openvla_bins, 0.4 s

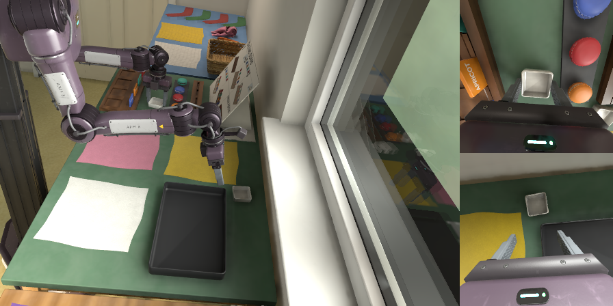R -30 59 1147, 14 78 61, 1 62 -79, 85. L -315 -223 1551, -15 78 61, 97 23 -4, 59. Base. Camera 846, 16 -77 -61

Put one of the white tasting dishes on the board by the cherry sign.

128 128 128 128 128 128 198 133 99 107 128 128 128 129 128 128 128
